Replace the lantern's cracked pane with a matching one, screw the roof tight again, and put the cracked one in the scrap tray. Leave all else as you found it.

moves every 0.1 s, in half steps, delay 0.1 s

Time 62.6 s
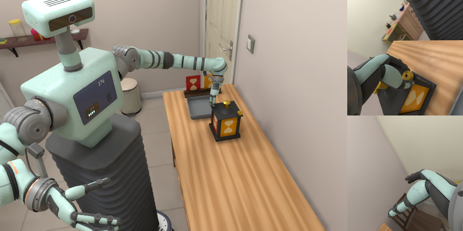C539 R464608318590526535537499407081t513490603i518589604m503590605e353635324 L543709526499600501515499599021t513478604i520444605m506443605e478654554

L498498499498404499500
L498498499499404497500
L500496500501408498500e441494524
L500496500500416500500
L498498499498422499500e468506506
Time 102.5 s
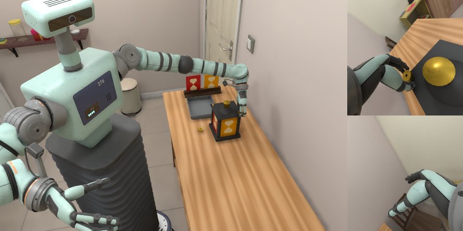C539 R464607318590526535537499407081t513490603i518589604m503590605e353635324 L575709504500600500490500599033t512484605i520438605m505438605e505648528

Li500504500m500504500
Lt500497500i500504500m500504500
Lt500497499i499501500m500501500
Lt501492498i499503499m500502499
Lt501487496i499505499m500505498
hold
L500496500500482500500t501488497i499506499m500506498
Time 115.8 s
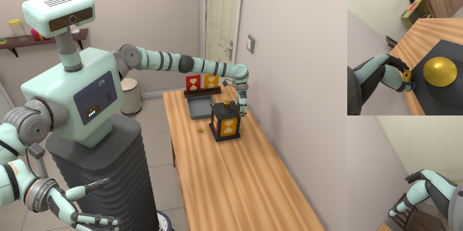C539 R465608317590527535536499407081t513490603i518589604m503590605e353635324 L575709504499600500490500599034t512484605i520438605m505437605e505647528

hold
hold
hold
hold
Lt500495500i500505500m500504500
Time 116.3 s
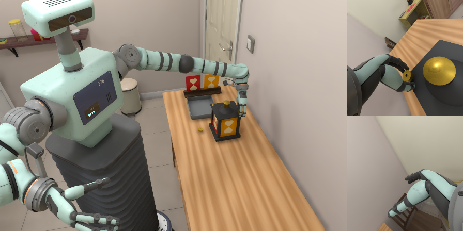C539 R464608318590526535537499407081t513490603i518589604m503590605e353635324 L575709504499600500490500600034t512484605i520438605m505437605e506647527

hold
Lt500495500i500505500m500504500
Lt500496500i500504500m500504500
Li499502500m500501500
Lt501494498i499503499m500502499
L499498502500482500500t501493498i499504499
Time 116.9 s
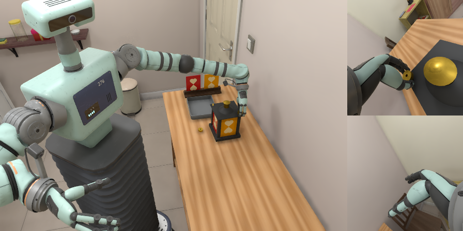C539 R464608317590526535537499407081t513490603i518589604m503590605e353635324 L575709504499600500490500600024t512479605i520443606m505442605e506647527

L499498502500450500500t501492498i500505499m500503499
L496496503501424498500t501491498i499506498m500504499
L496496503501414498500t501490498i499507498
L497498501499416497500t501489497i499508498m500505499e473456556
L497498501498422499500t501488497
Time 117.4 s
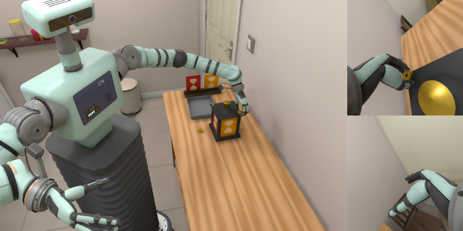C539 R464608317590526535537499407081t513490603i518589604m503590605e353635324 L575709504499600502443498582022t513477604i520443605m505443605e497645542

L497496501498430499500
L498496499498438499500
L498498499500438500500
L497498501500432500500
L499496502501422498500
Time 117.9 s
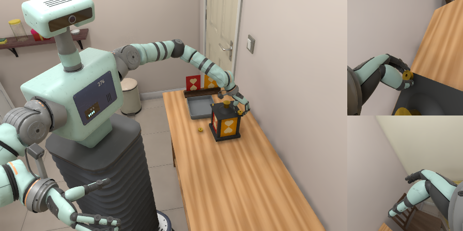C539 R464608317590526535537499407081t513490603i518589604m503590605e353635324 L575709504499600500405499530021t512477604i521443605m506443605e496636547

L499496502501410498500
L499496502501400498500
L499496502501394498500
L499496502500394500500
L501496503502394501500
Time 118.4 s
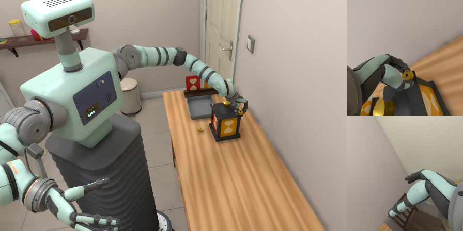C539 R464608317590526535536499407081t513490603i518589604m503590605e353635324 L575709504500600499415500447021t512477604i521443605m506444605e499645539

L499496502502394501500
L499496502502394501500
L499496502502410501500t503487496
L497496501502440501500
L496496503502468501500e508506457
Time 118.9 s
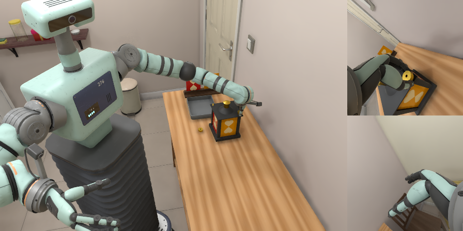C539 R464608317590526535536499407081t513490603i518589604m503590605e353635324 L575709504501600499495499400021t511478604i521445605m506444605e509652516

hold
L496496503499496502500t505487497
Lt505488497i499505498
Lt504486496
Lt501493498i499503499m500502499
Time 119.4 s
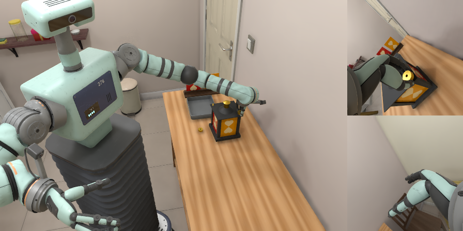C539 R464608317590526535537499407081t513490603i518589604m503590605e352635324 L575709504501600500510500401021t512478604i521444605m506444605e509653510

Lt499500500i500501500m500499500
Lt499501500i500499500
Lt500501500i500499500m500498500
Lt500502500i500498500m500498500
Lt500502500i500497500m500497500
Lt500504500i500495500m500496500
Lt501503500m500496500
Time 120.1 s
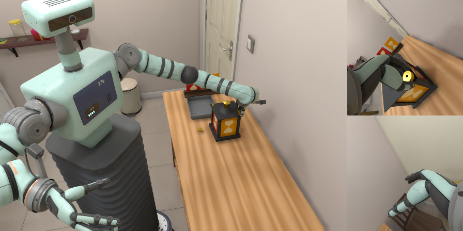C539 R464608317590526535537499407081t513490603i518589604m503590605e353635324 L575708504500600500510500401028t512482604i521441605m506441605e510653510

hold
Lt501500500
L499498502500524500500
L499498502500566500500i499500500
L498498504500592500500
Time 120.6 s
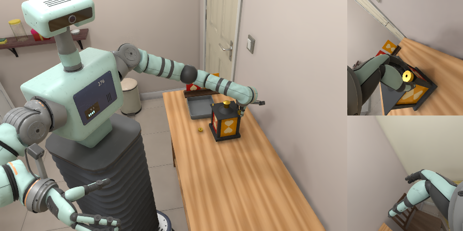C539 R464608317590526535537499407081t513490603i518589604m503590605e353635324 L575709504500600500496500400034t513484604i521438605m506437605e509653512

L496498504500600500500
L496498503497600501500
L497498501497602501500
L499498502500602500500
L499498502500602500500
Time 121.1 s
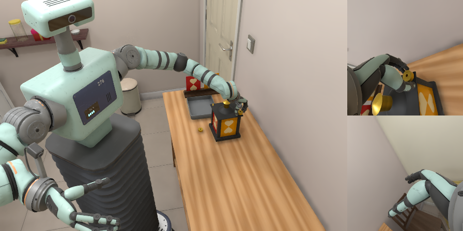C539 R464608317590526535537499407081t513490603i518589604m503590605e353635324 L575709504500600500416500446034t513484604i520438605m506437605e499649536

L499496502497598501500
L497496501497592501500
L499496502497582501500
L500496504497568501500
L500494504498560499500
